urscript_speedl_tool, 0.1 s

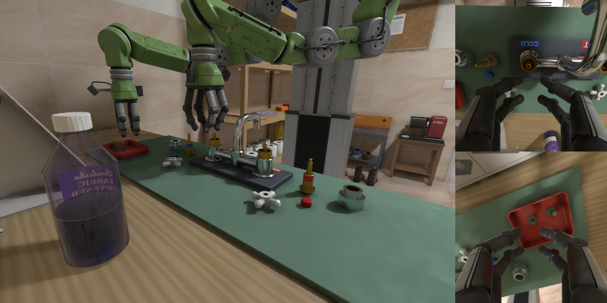R -307 142 670, 0 100 0, -51 0 86, 27, tips 18 -22 146, 18 21 146, -18 21 146, -18 -20 146. L -55 103 552, 0 100 0, 75 0 -66, 26, tips 19 22 146, 18 -20 146, -18 -19 146, -18 19 146. Base. Camera 228, 0 30 95, 100 0 0

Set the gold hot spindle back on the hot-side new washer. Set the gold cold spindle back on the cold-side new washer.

speedl(in_tool([-0.113, -0.078, -0.055, 0.00, 0.04, -0.27]), a=5) # right
rq_move(196) # right
set_thumb([0.000, 0.000, 0.000]) # right
set_index([0.000, 0.000, 0.000]) # right
set_middle([0.000, 0.000, 0.000]) # right
set_ring([0.000, 0.000, 0.000]) # right
speedl(in_tool([-0.094, 0.176, 0.012, 0.00, 0.00, 0.00]), a=5) # left
rq_move(198) # left
set_thumb([0.000, 0.000, 0.000]) # left
set_index([0.000, 0.000, 0.000]) # left
set_middle([0.000, 0.000, 0.000]) # left
set_ring([0.000, 0.000, 0.000]) # left
set_base([0.000, 0.000, 0.00])
